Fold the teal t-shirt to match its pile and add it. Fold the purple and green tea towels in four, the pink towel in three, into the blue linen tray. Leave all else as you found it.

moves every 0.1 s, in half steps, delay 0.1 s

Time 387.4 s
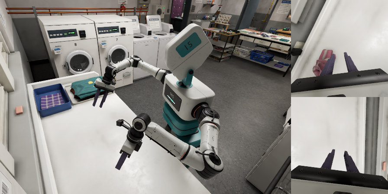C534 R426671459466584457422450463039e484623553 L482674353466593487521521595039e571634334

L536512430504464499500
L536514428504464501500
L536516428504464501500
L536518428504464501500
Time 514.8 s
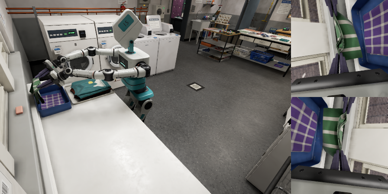C534 R276669536442539428468408476005e367639639 L302668500414539467532592523005e435642520

R495564495495500505500 L494566497497500508500
R509558507502500498500 L509560507500500500500
R526546518507500493500 L526550518505500493500
R540536530508500489500 L543540528508500489500
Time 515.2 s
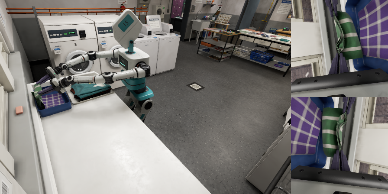C534 R275682536441535428470407479005e368647638 L301682500412535467529593521005e435650522

R552540535508500487500 L552538533510500485500
R549542537513500482500 L548538533513500482500
R544540532517500476500 L542538530517500476500
R541538528520500472500 L537538525520500472500
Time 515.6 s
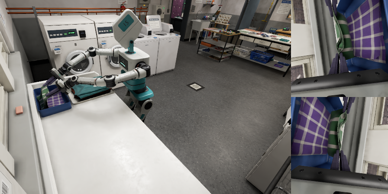C534 R284691543444546431462412472005e366640647 L311691507416546470538588528005e440650512

R537536523518500472500 L535536525520500472500
R530528518515500478500 L528528520515500478500
R520520513512500484500 L520518515510500483500
R511508506 L511508508
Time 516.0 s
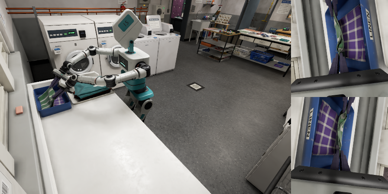C534 R292698548454564438447425462005e366638649 L318698512427564477553575539005e441649511

R504504503503500496500 L504502503503500496500
L500502500
hold
hold
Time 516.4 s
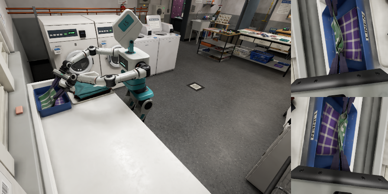C534 R293700549457568440443428460005e366638648 L319699513429568479556572541005e440649511

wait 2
R506504503502500498500 L504504503502500498500
R509508505503500494500 L509510507503500496500
R513514510505500493500 L513516510505500493500
R514520512507498491500 L514520512507500491500
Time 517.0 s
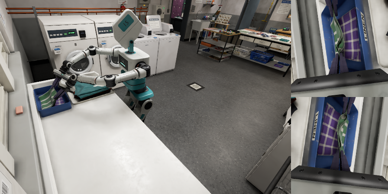C534 R294700549458569441442429459005e366638649 L320700513430569479557571541005e440649511

R517522510508498489500 L514522512508502489500
R515524510508500489500 L515524510508502489500
R515524508508500487500 L515524510510500487500
R513524508510500485500 L513524510510500485500
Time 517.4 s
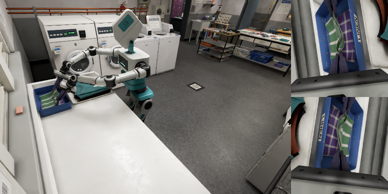C534 R298705552464575444438436455005e366639648 L323705516435574484563564544005e440650511

R509520507510500487500 L509522507508500487500
R505516505507500491500 L506516503507500491500
R502510502505500495500 L504508503
hold
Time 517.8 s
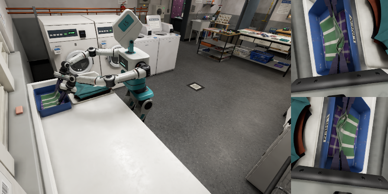C534 R300709553471581449433445451005e366641644 L325710517442581489568555548005e439651514

hold
hold
R500498500
hold
hold
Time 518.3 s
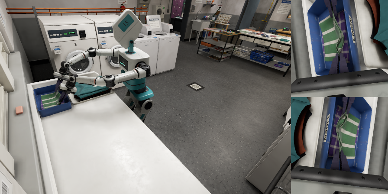C534 R300710553472582450432446451005e366641644 L325710518442581489568555548005e439651515

R502500502500500500517 L500500498500498498517
R502500502498502500500 L502498498
hold
R500500500500500500500
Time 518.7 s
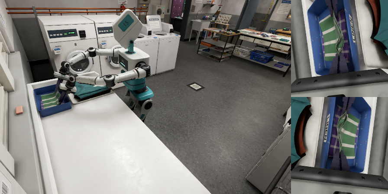C534 R300710553471581449432445452011e366641644 L326710517443581489568554549015e438651515

R500500500
hold
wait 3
L500502502
hold
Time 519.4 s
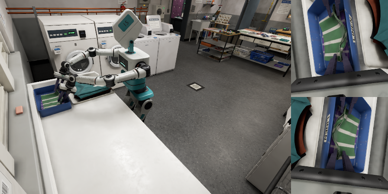C534 R300710553471581449432445451022e366641645 L326710517443582489568554549022e438650515

hold
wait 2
R505490507 L508488503
R509476511500500500503 L516476504500500500503
R514462518 L523462507
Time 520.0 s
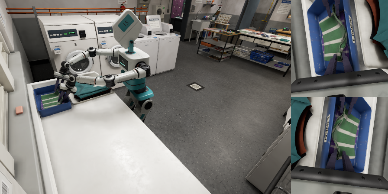C534 R300709554471581449432445451022e366640646 L326709518443582489568554549022e439650514

R519454521502500500507 L527454512500500500507
R521450521 L526448514498500502500
R522448519500500502503 L524448515498500502504
R524448517498500502500 L522448515
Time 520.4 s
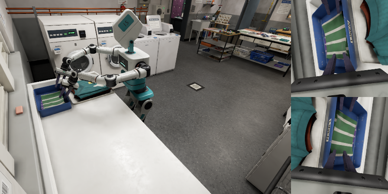C534 R304700558470581450432445451029e366633653 L332700520442581488568555549029e443645507

R524446515498500502503e507464533 L522446517500500502500
R524450515 L524450517
R526456516 L526456514498500500503
R528460514 L531460512500500498500
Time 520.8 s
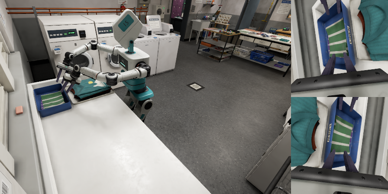C534 R309688562469580449433443452035e368626661 L337688524441580487567557548033e445640503

R530462514502498498500 L535462509503500496500
R532466515503498496500 L542466502
R535468513503500494503 L545468496503502496500
R537470513503500494500 L549470495505500495500
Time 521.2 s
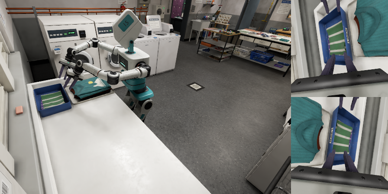C534 R316680565470581449433445451035e370622666 L344680525442581488567556549036e449635499

R539472511503500496504 L554472491505500495504
R541476512505500497500 L558476486503500494500
R540480514505500495500 L561480484
R533484511 L551484485503500496500
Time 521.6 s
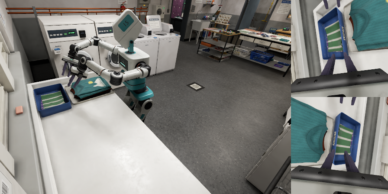C534 R323674568472582451431447451039e372618670 L354674524444582490569553550036e456632492

R523490507 L538490489
R512496502500500498500 L519496495
R504500501 L506500499500500498500
hold
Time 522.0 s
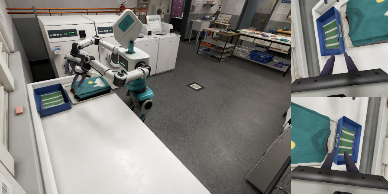C534 R330671570474584452430450450039e373617673 L365671521446583491570551550040e462632487

hold
B499500500
B492500500
B479500500
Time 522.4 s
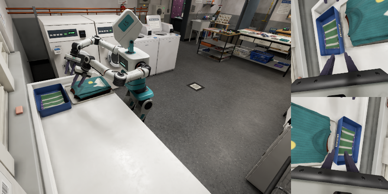C534 R329671570474584452430450450039e373617673 L365671521446584491570550550040e462631487

B464500500
B452500500
B444500499
B441500499
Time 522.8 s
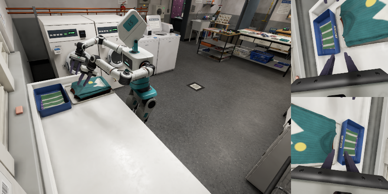C534 R339672575475584452430450449039e384617680 L374671527447584491570550551040e474631495

L500500500 B442500500
B447500500
B457500500
B469500500
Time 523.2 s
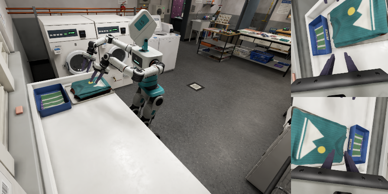C534 R363671591474584452430450450039e406617693 L398671542446584491570550550040e495631508

B484500500
B496500501
B501500506
B501500512
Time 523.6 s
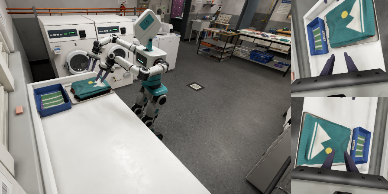C534 R371671595474584452430449450039e413617698 L406671547446584491570551550040e503631512

B500500519
B500500526
R500500498 L500500498 B499500532
B499500538
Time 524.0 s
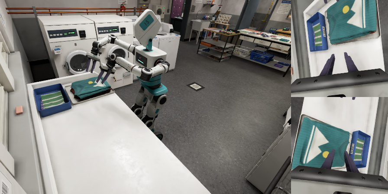C534 R372671586477584451433450446039e410617691 L410671540447584488567550554040e509631511

R502500498 B500500543
B500500549
L500502498 B500500554
B500500559
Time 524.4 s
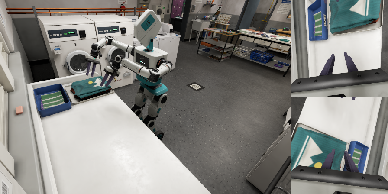C534 R380671566484584448440450438039e403617675 L423671525449584481560550562040e525632510

R502498498 B500500564
B500500568
B500500572
B500500575
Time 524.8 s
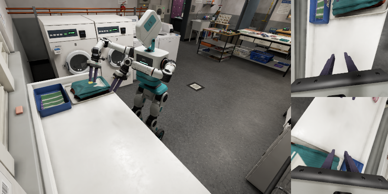C534 R393671543492584446451450428039e397617651 L442671510453584473549550571040e549632512

L502498500 B500500578
B500500580
B500500582
L500500500 B500500583
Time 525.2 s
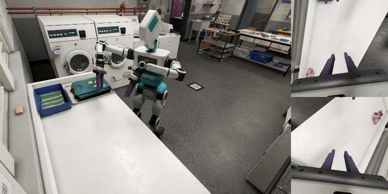C534 R421671511507584446471450418039e397617620 L478671492461584462528550582040e577632521

B500500584
B500500584
B500500584
R500500500 B500500584
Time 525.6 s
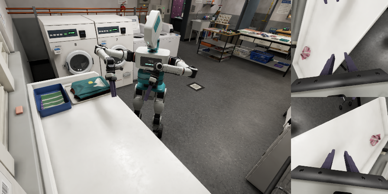C534 R455671488520584450493450414039e404617587 L515671484472584453507550586040e604632537

B500500583
B500500580
B500500578
B500500576
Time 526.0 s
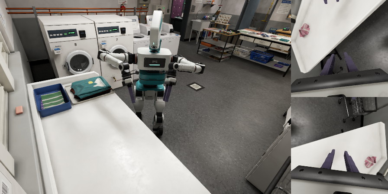C534 R494671475532584456515450415039e419617558 L552671486485584448485550585040e625632559

B500500572
B500500568
B500500565
B500500561
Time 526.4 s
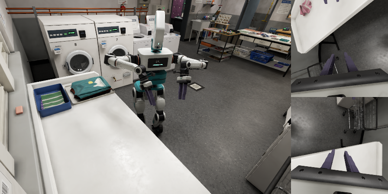C534 R525671472540584463531450419039e439617537 L581671494495584446469550581040e639632583

B500500555
R498500500 B500500550
Re500494502 L498500500 B500500545
B500500539
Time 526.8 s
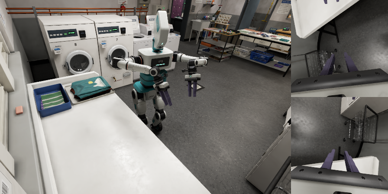C534 R557671475546584472547450427039e456617523 L607671507506584446453550573040e646632603

B500500533
R498498500 L498500498 B500500526
B500500520
B500500514
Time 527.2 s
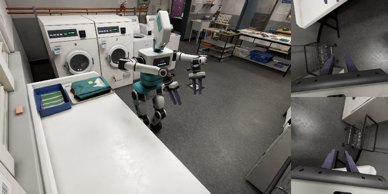C534 R571671478549584476553450432039e468616517 L618671515511584447447550568040e648632615

R498500500 L498500500 B500500508
B502500502
B508500500
B516500499
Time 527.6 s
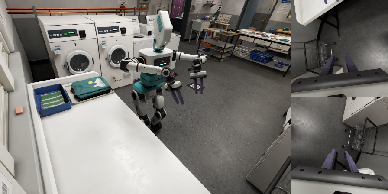C534 R577671480550584478556450434039e471616515 L622671518513584447444550566040e649631618

B525500500
B533500500
L502502498 B540500500
R500502498 B547500500
